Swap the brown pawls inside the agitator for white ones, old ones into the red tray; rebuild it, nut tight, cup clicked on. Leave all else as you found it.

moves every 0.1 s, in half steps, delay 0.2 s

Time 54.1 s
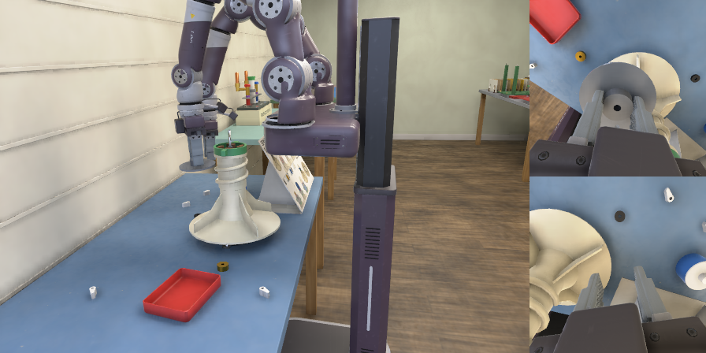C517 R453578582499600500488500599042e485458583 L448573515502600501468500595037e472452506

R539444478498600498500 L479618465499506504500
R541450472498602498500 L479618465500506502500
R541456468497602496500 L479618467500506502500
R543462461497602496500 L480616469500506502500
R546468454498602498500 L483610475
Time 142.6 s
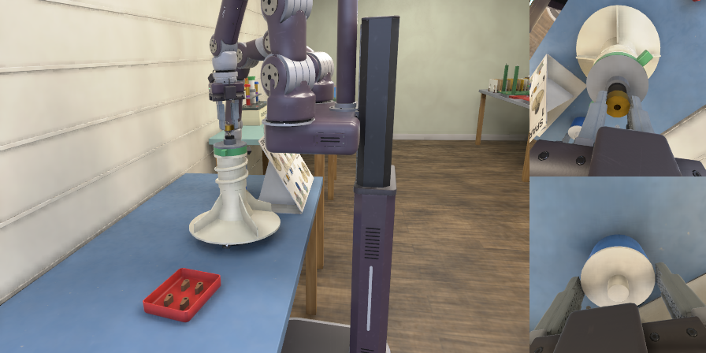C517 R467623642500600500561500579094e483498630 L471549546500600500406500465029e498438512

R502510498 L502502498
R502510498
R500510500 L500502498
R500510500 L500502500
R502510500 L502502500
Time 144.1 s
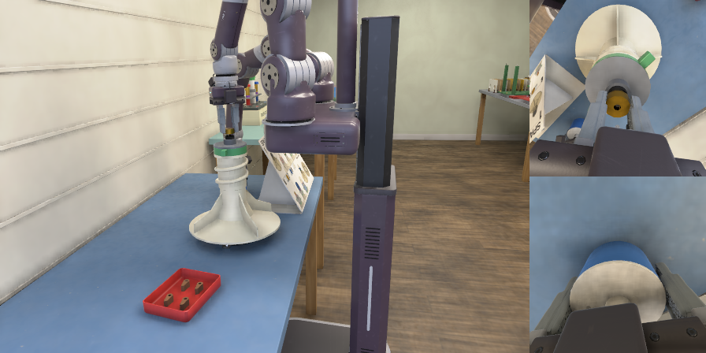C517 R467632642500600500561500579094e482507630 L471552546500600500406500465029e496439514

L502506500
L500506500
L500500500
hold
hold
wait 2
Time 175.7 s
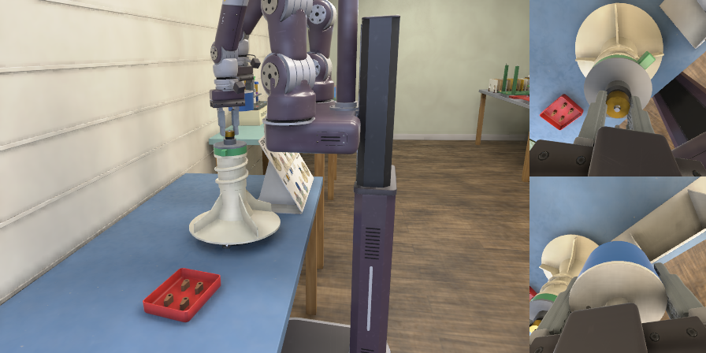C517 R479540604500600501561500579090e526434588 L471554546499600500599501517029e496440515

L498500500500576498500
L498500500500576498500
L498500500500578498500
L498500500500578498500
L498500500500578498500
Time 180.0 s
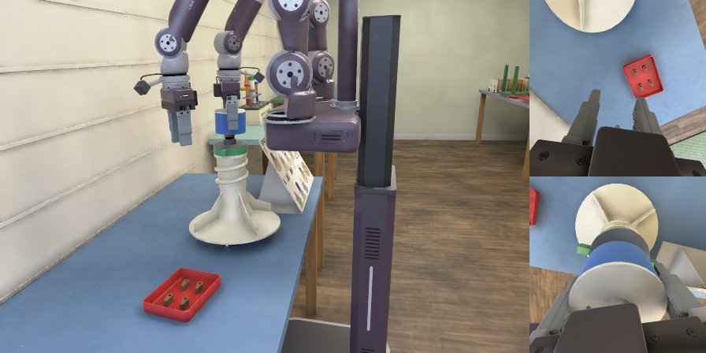C517 R474549545498600501481498598090e513439568 L445548493500600500555500416044e489437493

hold
R500522502
R498524502
R497526505
R497532505
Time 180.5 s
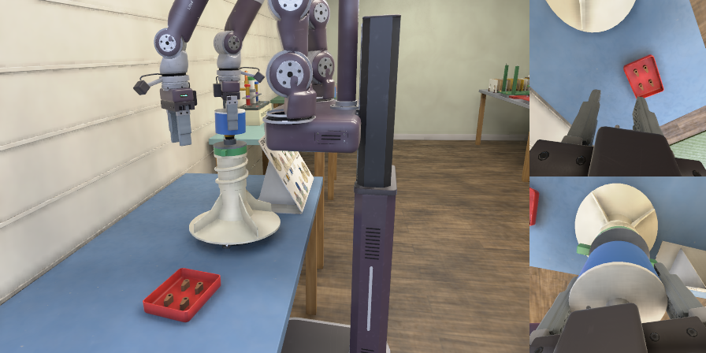C517 R474549544498600502481498598090e513439568 L445548493500600500555500416044e488437493

R496500501500500500500
R497498505500500498500
hold
hold
hold
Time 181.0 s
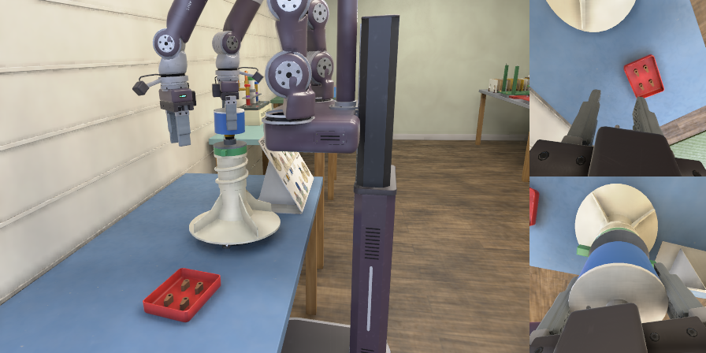C517 R473549545499600501481499598090e513440568 L444548494500600500555500416044e489437493

hold
hold
R499500504500500498500
R497502505
R497506505
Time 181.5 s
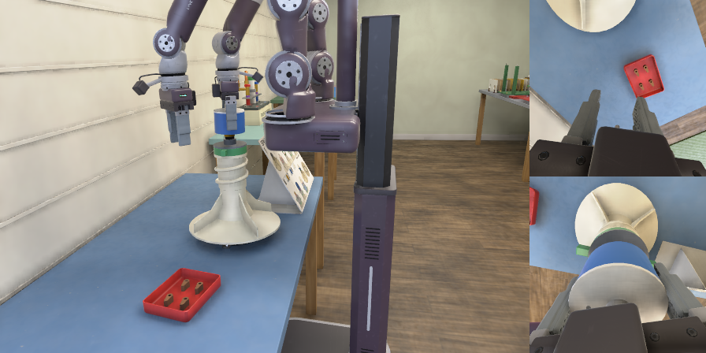C517 R473549545500600501481499598090e513439568 L445548493500600500555500416044e489437493

R498508502
R500510502
R502510500
R502512500
R502512500
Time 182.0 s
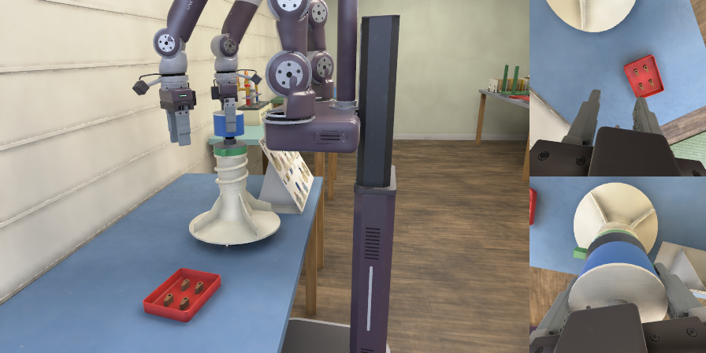C517 R472551546500600501481499598090e511440568 L445548493500600500555500416044e489437493

R500510500
R500506502
R502506502
R502508502
R500508500
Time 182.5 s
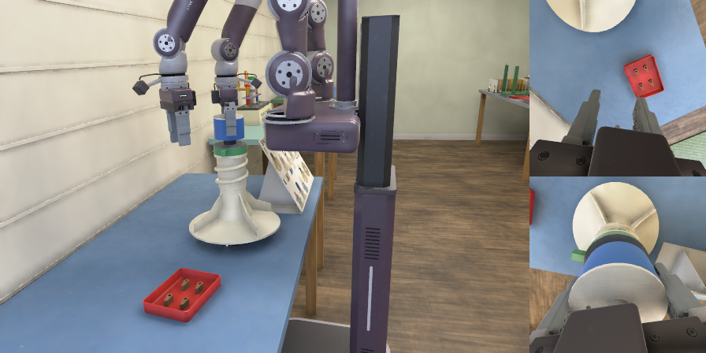C517 R472554546500600501481499598090e510441567 L445548493500600500555500416044e489437493

R500508500
R502510500
R502512502
R502498500
hold
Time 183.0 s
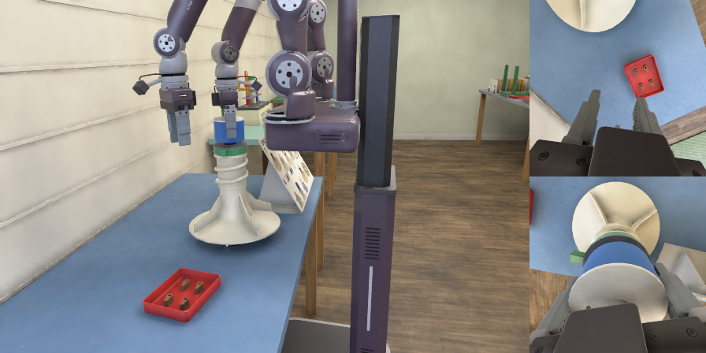C517 R472555546500600500481500598090e509442566 L445548494500600500555500416044e488437493

hold
R500500502
hold
hold
R502500500
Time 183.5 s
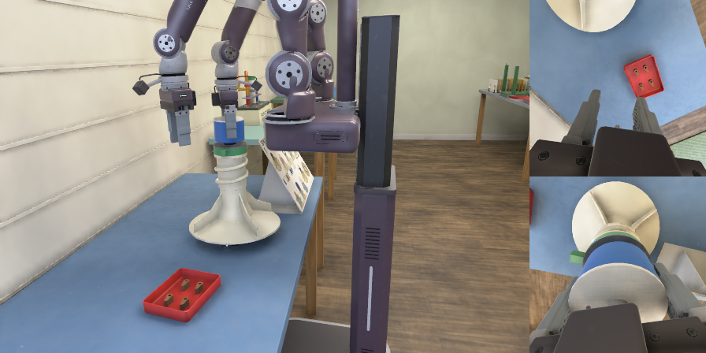C517 R472555546500600501481499598090e509442566 L445548493500600500555500416044e489437493

R504502499
R506504499
R504508499
R502510502
R502510502
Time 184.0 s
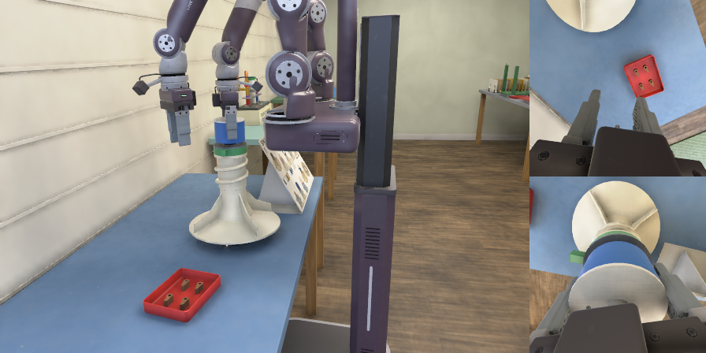C517 R473556545500600501481499598090e508443566 L445548493500600500555500416044e489437493

R502508500
R502506500
R502506502
R502506502
R504508501
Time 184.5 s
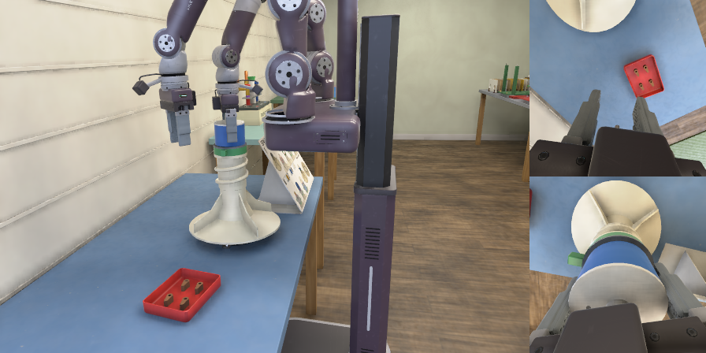C517 R473558545500600501481499598090e507443565 L445548493500600500555500416044e489437493

hold
R502498502500500500500
hold
hold
hold
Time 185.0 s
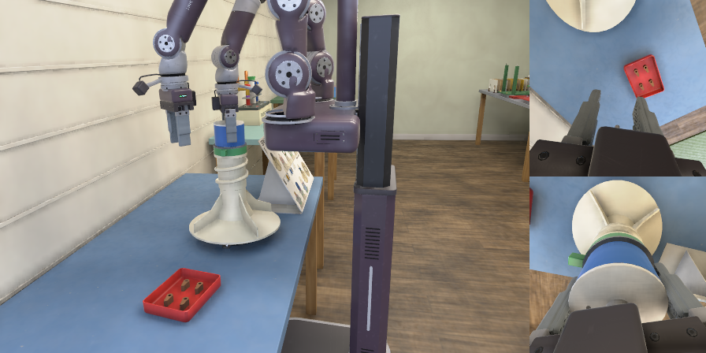C517 R472558545500600500481500598090e507444565 L444548493500600500555500416044e489437493

hold
hold
R505498503
hold
hold
hold
hold
R502498502
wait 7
R502500502500500500514
hold
R502494502
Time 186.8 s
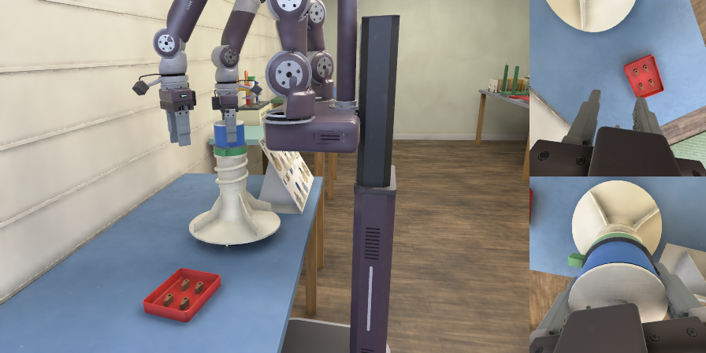C517 R472558545500600500481500598092e507443565 L445548493500600500555500416044e489437493

R502476502
R504456501
R502444500
R502440502
R508442511
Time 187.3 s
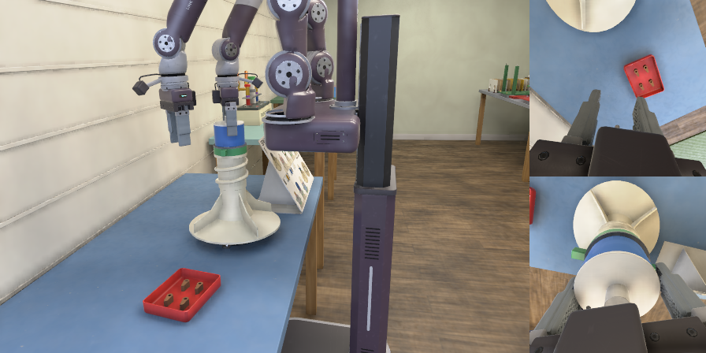C517 R473550545500600500481500598094e512440568 L445548493500600500555500416044e488437493

R515450526
R525470546
R534488571
R537496597502500500500e544484538
R533496618
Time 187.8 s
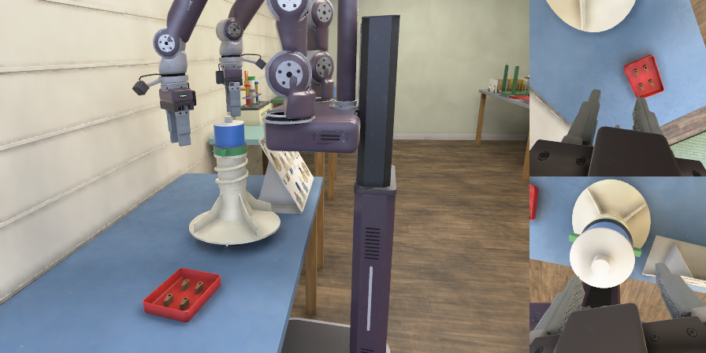C517 R478540554500600500481500598094e523434576 L445548493500600500555500416044e488437493

R521496628
R507494631
R495492621
R487494602
R486496576
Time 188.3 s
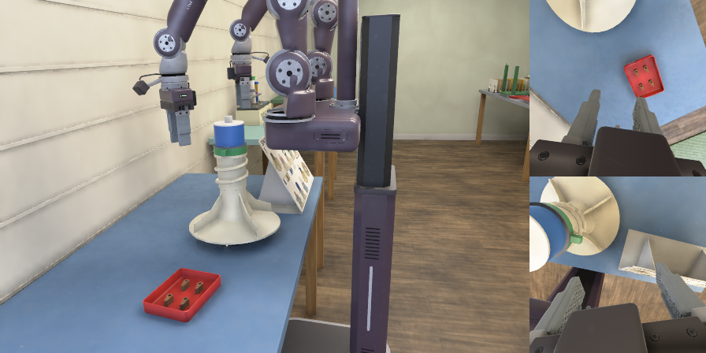C517 R481538586500600498481502598094e531432584 L445548494500600500555500416044e488437493

R488496553
R493498528
R498500511
hold
hold
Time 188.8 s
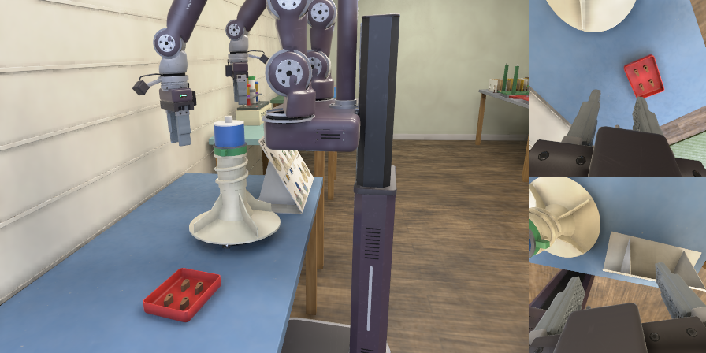C517 R479538597500600499481501598094e528433587 L445548494500600500555500416044e488437493

R500500500502500500500
hold
hold
hold
hold
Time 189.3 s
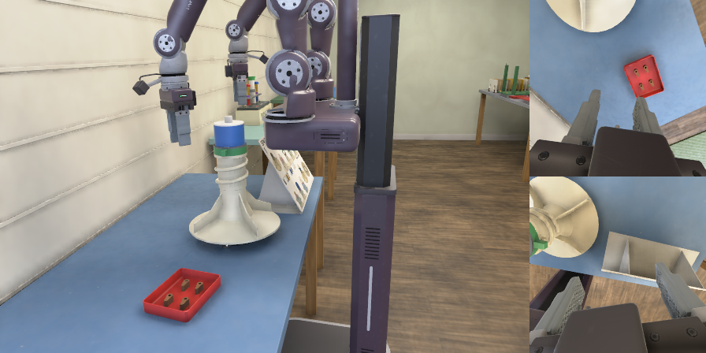C517 R479538597500600501481499598094e528433586 L445548494500600500555500416044e488437493

hold
hold
hold
hold
hold
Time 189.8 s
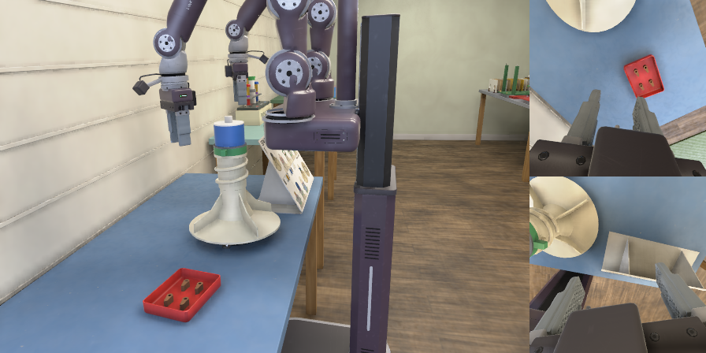C517 R479538597500600501481499598094e528433586 L445548494500600500555500416044e488437493

hold
hold
hold
hold
hold
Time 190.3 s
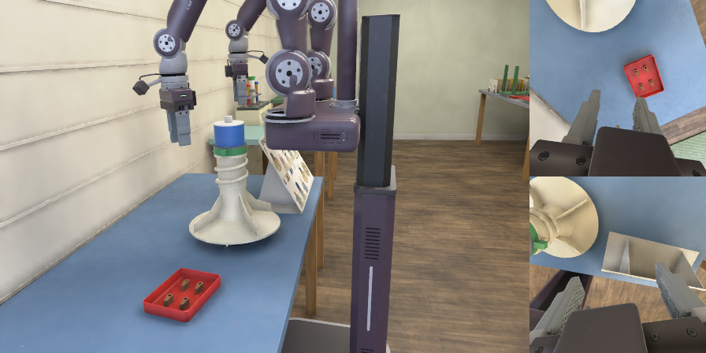C517 R479538597500600501481499598094e528433586 L445548494500600500555500416044e488437493

done
